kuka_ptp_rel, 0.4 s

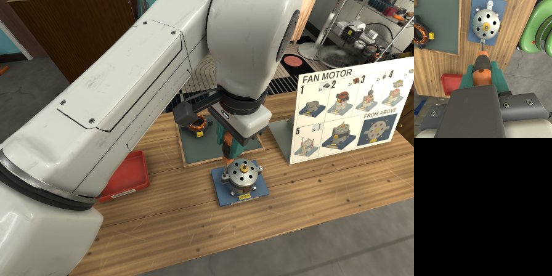R joints -71 82 81 116 -86 -103 22, 696 95 264, -1 1 -100, -91 -41 0, 31. Torso joints 488. Base. Head -12 56. Camera 512 181 578, 55 -11 -83, -20 -98 0

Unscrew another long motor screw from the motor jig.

PTP_REL {A1 0.26, A2 -0.65, A3 -0.40, A4 -0.19, A5 -0.37, A6 -0.74, A7 -49.00}
GRIP(0.3)
